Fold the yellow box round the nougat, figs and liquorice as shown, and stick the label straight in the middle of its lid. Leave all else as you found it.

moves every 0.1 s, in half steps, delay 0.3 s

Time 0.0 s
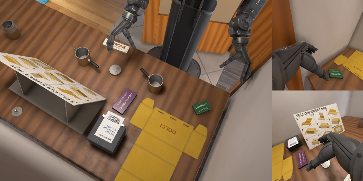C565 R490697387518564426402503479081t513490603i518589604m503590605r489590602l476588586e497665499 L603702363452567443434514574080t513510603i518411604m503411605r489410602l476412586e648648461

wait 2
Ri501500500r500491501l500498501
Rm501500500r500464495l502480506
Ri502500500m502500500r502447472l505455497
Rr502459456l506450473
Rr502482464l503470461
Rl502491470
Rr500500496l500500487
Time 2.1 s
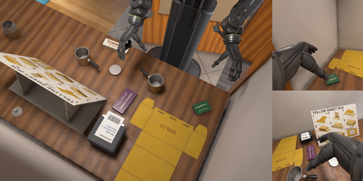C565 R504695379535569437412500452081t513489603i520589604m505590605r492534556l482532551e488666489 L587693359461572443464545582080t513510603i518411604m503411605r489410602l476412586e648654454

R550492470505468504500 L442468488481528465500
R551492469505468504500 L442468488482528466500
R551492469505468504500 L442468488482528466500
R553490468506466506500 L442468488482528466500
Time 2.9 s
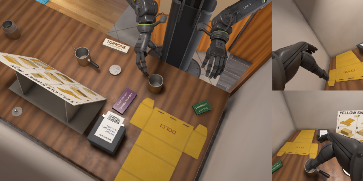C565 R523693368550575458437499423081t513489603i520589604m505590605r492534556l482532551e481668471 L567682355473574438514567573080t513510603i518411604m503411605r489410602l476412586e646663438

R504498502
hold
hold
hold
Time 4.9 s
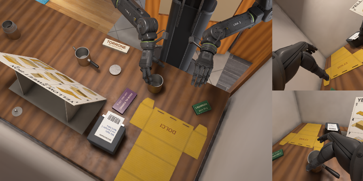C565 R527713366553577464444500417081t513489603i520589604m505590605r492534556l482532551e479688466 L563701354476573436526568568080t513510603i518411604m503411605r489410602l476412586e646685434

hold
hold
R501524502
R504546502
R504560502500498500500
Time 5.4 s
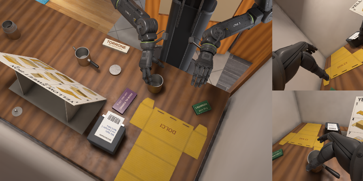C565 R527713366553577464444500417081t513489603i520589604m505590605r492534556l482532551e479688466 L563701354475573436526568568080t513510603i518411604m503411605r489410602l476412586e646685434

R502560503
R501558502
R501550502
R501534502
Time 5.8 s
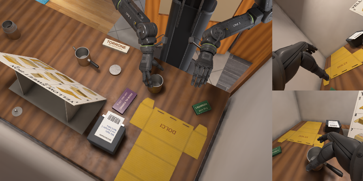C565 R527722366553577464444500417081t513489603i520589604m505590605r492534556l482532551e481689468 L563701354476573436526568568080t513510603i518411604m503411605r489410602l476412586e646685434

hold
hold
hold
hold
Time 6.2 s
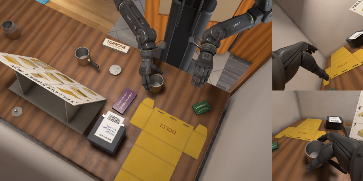C565 R527729366553577464445500417081t513489603i520589604m505590605r492534556l482532551e483690469 L563701354476573436526568568080t513510603i518411604m503411605r489410602l476412586e646685434

Rt500505501i500492501m500494500
Rt500511501i500486501m500489500
Rt500511501i500487500m500488500
Rt500511500i500496500m500489500
Rt500505500i500497500m500495500
Rt500503500m500499500
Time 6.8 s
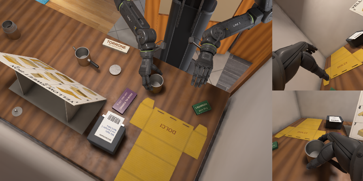C565 R527729366553577464444500417070t513497605i520578605m505581605r492534556l482532551e483690469 L563701354475573436526568568080t513510603i518411604m503411605r489410602l476412586e646685434

Rt500511501i500492500m500496500r500500498l501501498
Rt501520500i499489500m500492499
Rt501523499i499488500m500490499r500500497l501500498
Ri499486500m500489499l501500498
Rr500500498
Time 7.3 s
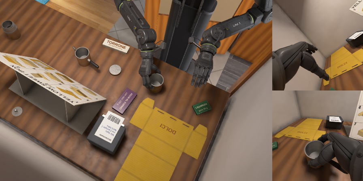C565 R527729366553577464444500417060t513502605i520575605m505575605r492534554l482533549e484690469 L563701354475573436526568568080t513510603i518411604m503411605r489410602l476412586e646685434

Rr500500498l500500498
Ri499487499r500500498l500500498
hold
R498496504t501523498r500500498l500500498
R485482514
R468466528499502498500
R445460549500504500500t502523499r500501498l500501499e447464548
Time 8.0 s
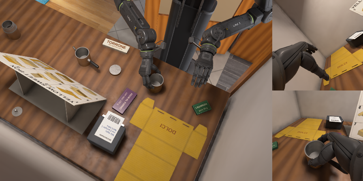C565 R527729366553577464444500417059t513502605i520574605m505574605r492533550l482533545e483690469 L563701354475573436526568568080t513510603i518411604m503411605r489410602l476412586e646685434

R428462566500504500500e434450565 L499498503
R413472580500506500500e428436578
R404480585500506500500
R399488588500506500500
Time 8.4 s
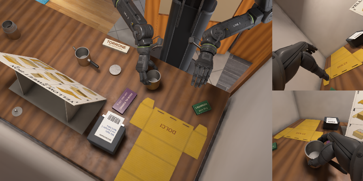C565 R521723371553577464443500418059t512502605i520574605m505574605r492534548l482534544e476685476 L563701353475573436526568568080t513510603i518411604m503411605r489410602l476412586e646685434

R396492588500508500500m500491499r500501499l500501499
R396498588500508500500
R394500587500510500500
R394500587500510500500
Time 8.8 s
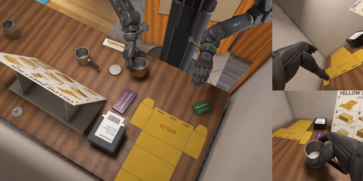C565 R504720386551577462440500420059t513502605i520574605m505574605r492534548l482534543e464671491 L563701354475573436526568568080t513510603i518411604m503411605r489410602l476412586e646685434

R393500585500510500500
R392500581500510500500
R388500578500510500500
R385500573500510500500
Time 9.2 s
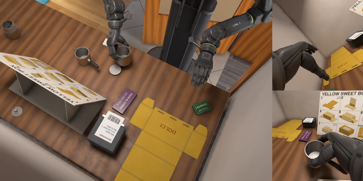C565 R485720401549576459436500424059t513502605i520574605m505574605r492535547l482535542e459654503 L563701354475573436526568568080t513510603i518411604m503411605r489410602l476412586e646685434

R382500571501512502500
R380500567501512502500t503523499i498488500r499501500
R379502566501514502500
R380502560501512502500
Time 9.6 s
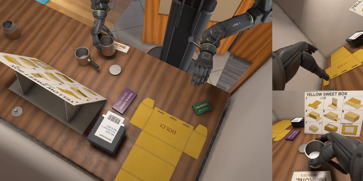C565 R466720413548576456432500427059t513502605i520574605m505574605r492535547l482535542e459643511 L563701354475573436526568568080t513510603i518411604m503411605r489410602l476412586e646685434

R381502550500512500500e496486500
R384504539498510501500
R385506529501508502500
R389508520501506502500
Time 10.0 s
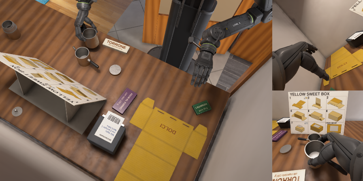C565 R445720424544576453427500432059t514502605i520574605m505574605r491536547l481535542e459638513 L563701354475573436526568568080t513510603i518411604m503411605r489410602l476412586e646685434

R394510514501506502500t500523498
R411516511
R431522509501504502500
R457530507501504502500
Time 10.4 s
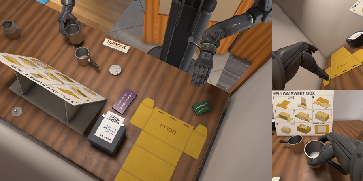C565 R425722429543576451424500435059t514502605i520574605m505574605r491536547l481535542e455639508 L563701354476573436526568568080t513510603i518411604m503411605r489410602l476412586e646685434

R477534504
R492526502
hold
R502502499
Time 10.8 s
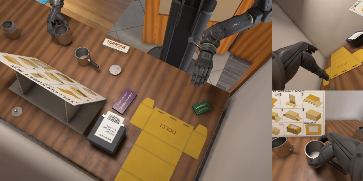C565 R413726430541576450423500436059t513503605i520574605m505574606r491536547l481535542e453645503 L562701354476573436526568568080t513510603i518411604m503411605r489410602l476412586e646685434

hold
hold
hold
hold
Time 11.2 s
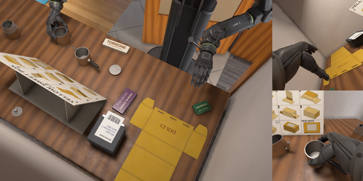C565 R412729430541576450422500437059t513503605i520574605m505574606r491536547l481535542e454646502 L563701354476573436526568568080t513510603i518411604m503411605r489410602l476412586e646685434

hold
R503498501
hold
Rt500522498i499487499
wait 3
Rt500517500i499491500m500493499
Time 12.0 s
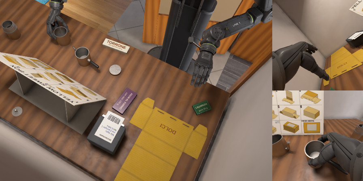C565 R413729430541577450422500437059t513502604i520574605m505574605r491536547l481535542e454646502 L563701354476573436526568568080t513510603i518411604m503411605r489410602l476412586e646685434

Rt500506500i500497500m500498500
Rt500499500i500501500m500501500
Rt500499500i500501500m500501500
Rt500499500i500502500m500502500
Rt500498500i500502500m500502500
Rt500495500i500506500m500506500r500499501l500500501
Rt500491499i500511500m500511500r501498503
Rt500494500r500499505l500499503
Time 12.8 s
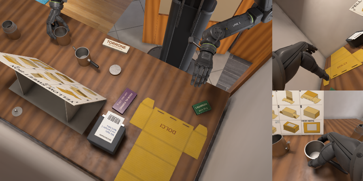C565 R413729430541577450422500437064t512499604i520576605m505577605r491536547l481535542e454646502 L563701354476573436526568568080t513510603i518411604m503411605r489410602l476412586e646685434

Rl501498505
Rr500500502
Rr500500502l500500503
Rl500500501
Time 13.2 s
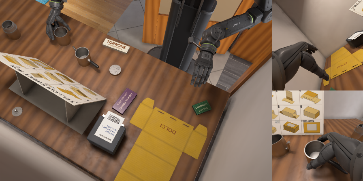C565 R413729430541577450422500437081t512491604i520587605m505587606r492534551l481534545e454646502 L563701354476573436526568568080t513510603i518411604m503411605r489410602l476412586e646685434

Rr500500502l500500501
Rr500500502l501500501
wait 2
R502466508t500507501i500496500m500495500l500500501
R503434517i500491500m500490500e495440526
R509410530500496500500m500496500e509428546
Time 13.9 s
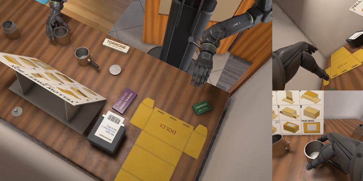C565 R413729430541577450422500437081t512492604i520586605m505588606r491534555l482533549e454646502 L563701354476573436526568568080t513510603i518411604m503411605r489410602l476412586e646685434

R514402543498492501500t500504500i500501499m500496500e534454564
R514402566498488501500t500501500i500502499m500500499e564490580
R508406588501486502500t500504501i500499500m500496500l500500499e585514584
R505412606504484502500t500500499i500499500m500498500l501500500e588526573
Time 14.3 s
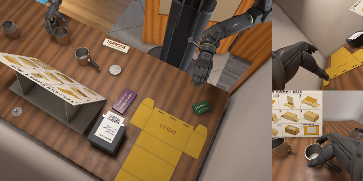C565 R413718434541577450423500437068t512498605i520577606m505581606r491534555l482533550e455636509 L562701354476573436526568568080t513510603i518411604m503411605r489410602l476412586e646685434

R505416614504484502500t500502500i500499500e578530556
R507418613504482502500t500510500i500495500m500495500r500500499l500500499e570530542
R508422607503482501500t500501500i499500500m500499500r500499500l500499500e557530529
R517434587503482501500t500497500i500501500m500501500e546528519
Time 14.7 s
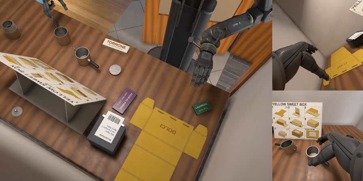C565 R415702448544577454428499430064t513501605i520579606m505578605r491534555l482533550e469639522 L563701354476573436526568568080t513510603i518411604m503411605r489410602l476412586e646685434

R531452563503482501500t500495499r500500501l500500501e540528513
R552480520503484501500e541532510
R570506484502484499500
R583526452500486500500e543538505
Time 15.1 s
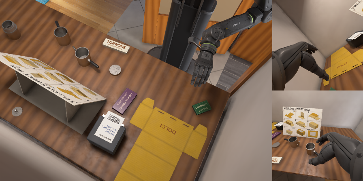C565 R416690465546579460436499423062t512503605i520578606m505577605r492533555l482532550e479644527 L563701354476573436526568568080t513510603i518411604m503411605r489410602l476412586e646685434

R593540433500486500500e544544499
R598546423501486502500e547556493
R601550419501486502500e544558488
R600550417501486502500e537548487
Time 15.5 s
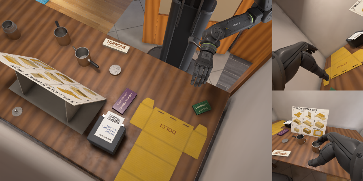C565 R428691463549580465443500418064t513501604i520578606m505577605r492534556l482533551e486650528 L563701354476573436526568568080t513510603i518411604m503411605r489410602l476412586e646685434

R600550417501488502500e529536490
R600548417501488502500
R601550419501488502500
R601548419500488500500
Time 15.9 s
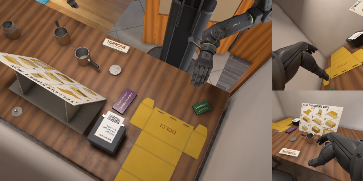C565 R445700450551581470450500414064t513501604i520578606m505577605r492534556l482533551e493658526 L563701354476573436526568568080t513510603i518411604m503411605r489410602l476412586e646685434

R601550419498488501500
R595556422499488503500
R589564430501488502500
R576580443
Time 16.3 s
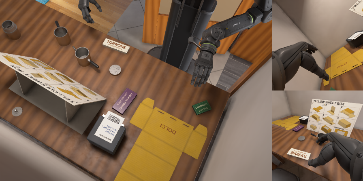C565 R462709436553581475456500410064t513501604i520578606m505577605r492534556l482533551e494662524 L563701354476573436526568568080t513510603i518411604m503411605r489410602l476412586e646685434

R563590458500494500500
R541570475
R521536488
hold
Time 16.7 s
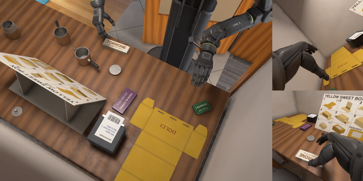C565 R477721425553582478461501408064t513501604i520578606m505577605r492534556l482533551e496670519 L563701354476573436526568568080t513510603i518411604m503411605r489410602l476412586e646685434

R502502499
hold
hold
hold
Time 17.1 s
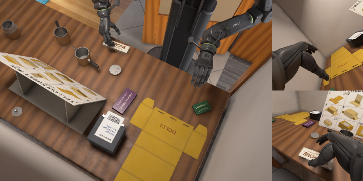C565 R480727423554582478462500407064t513501604i520578606m505577605r492534556l482533551e497672517 L563701354476573436526568568080t513510603i518411604m503411605r489410602l476412586e646685434

hold
R499500498
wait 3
R498520501
R496538500
R496550500
R497550499
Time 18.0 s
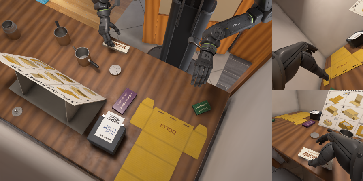C565 R480728423553582478462500407064t513501604i520578606m505577605r492534556l482533551e497672517 L563701354476573436526568568080t513510603i518411604m503411605r489410602l476412586e646685434

R500546500
R500540500
R500526500
hold
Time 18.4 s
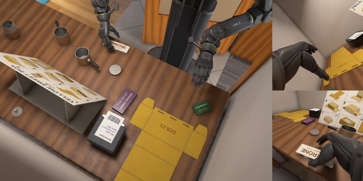C565 R479736423554581478463500407064t513501604i520578606m505577605r492534556l482533551e497675514 L563701354476573436526568568080t513510603i518411604m503411605r489410602l476412586e646685434

hold
hold
Rt500504501i500498500m499497501
Rt500510501i500493500m499491501
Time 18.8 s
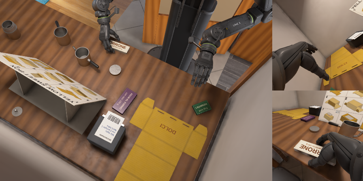C565 R479740423553582478462500407064t513501604i520578606m506577605r492534556l482533551e498677513 L563701354475573436526568568080t513510603i518411604m503411605r489410602l476412586e646685434

Rt500513500i500489500m499488500
Ri500489500m499488500
Rt500508500i500490500m499488500
Rt500501500i500500499m499499500l500500499
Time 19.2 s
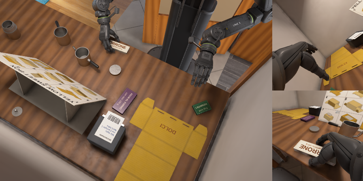C565 R479740422553582478462499407050t513510605i520571606m506573605r492534556l482533551e498677513 L563701354476573436526568568080t513510603i518411604m503411605r489410602l476412586e646685434

Rt501509498i499497499m499497499r500500498l500500498
Rt501517496i499493498m499494498l501500498
Rt501518496i499490499m499492499r500500497l501500498
R501502502t502518496i499486498m499489498l501501498
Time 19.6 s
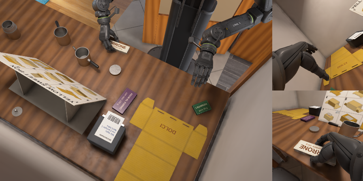C565 R479740422553582478462499407040t513515605i520567605m506568605r492534555l482533550e498677513 L563701354475573436526568568080t513510603i518411604m503411605r489410602l476412586e646685434

Rr500500498l501500498
Rt502518496i499486498r500500498l500500498
Rr500500498l500500498
hold
Rt502519495r500500498l500500498
R499486503500500500500
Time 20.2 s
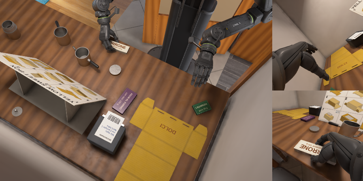C565 R479740422553582478462499407037t512517604i520566605m507567604r492534551l482533545e498677513 L563701354475573436526568568080t513510603i518411604m503411605r489410602l476412586e646685434

R497454502498498501500
R489422502495496503500t502517496i499489498m499492499r500501498l500501499
R482398501490492506500t502514498i499491499m499495500
R476388503486488508500t502516497i499490499m499494499
R472380503483484510500t502519496i499489498m499492498r500501499l500501499
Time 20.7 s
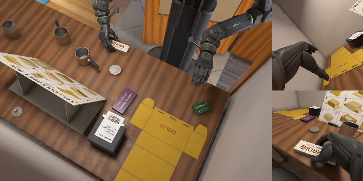C565 R479736423553582478463499407037t512516604i520565605m506566605r492534549l482533544e497674515 L563701354476573436526568568080t513510603i518411604m503411605r489410602l476412586e646685434

R474398504484486508500t502521495i499488498m500491498
R485436502r500501500
hold
hold
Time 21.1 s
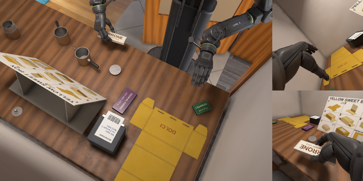C565 R474717423550583475470490405037t512516604i519565605m505565605r492535547l482535543e493668520 L563701354475573436526568568080t513510603i518411604m503411605r489410602l476412586e646685434

hold
hold
B501499501
B507493506
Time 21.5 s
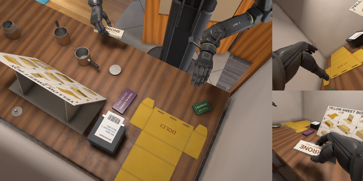C565 R473711423550582473472486405037t512516604i519565605m506565605r492536547l482535542e492667520 L563701354476573436526568568080t513510603i518411604m503411605r489410602l476412586e646685434

B518484515
B529474525
B535469530
B535468530
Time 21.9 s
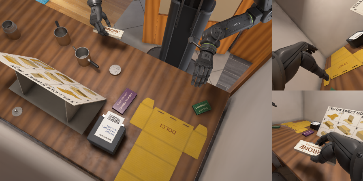C565 R470711420550582474474486404037t512516604i519565605m506565605r492536547l482535542e486667517 L562700353476573435524569568080t513510603i518411604m503411605r489410602l476412586e642685434

B530473525
B519483516
hold
hold
